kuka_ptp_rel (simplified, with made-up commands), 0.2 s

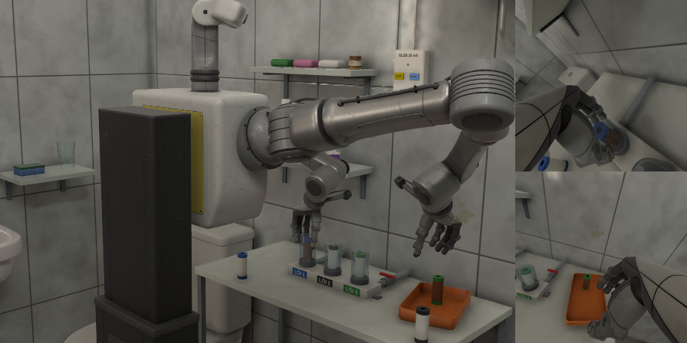R joints 79 104 -105 130 -135 22 -93, 455 -344 997, 7 38 -92, 99 -11 3, 58, tips 13 14 134, 25 88 135, 6 88 135, -11 88 132. L joints 81 31 -96 93 -116 97 -32, 556 113 888, 0 0 -100, -41 -91 0, 49, tips 13 -18 134, 25 -83 136, 6 -84 136, -11 -76 131. Torso joints 787. Base. Camera -857 -1099 1458, 69 70 -19, 71 -70 1

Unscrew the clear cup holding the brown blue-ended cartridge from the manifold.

R: PTP_REL {A1 0.03, A2 -0.03, A3 0.03, A4 0.03, A5 0.01, A6 0.09, A7 0.02}
R: GRIP(58.0)
L: PTP_REL {A1 2.43, A2 4.14, A3 -3.95, A4 8.78, A5 -8.87, A6 -9.89, A7 -12.86}
L: GRIP(58.8)
L: SET_thumb({thumb_x -0.5, thumb_y 1.5, thumb_z 0.0})
L: SET_index({index_x 0.1, index_y -2.2, index_z 0.0})
L: SET_middle({middle_x 0.0, middle_y -2.5, middle_z -0.5})
L: SET_ring({ring_x 0.0, ring_y -7.4, ring_z 0.0})
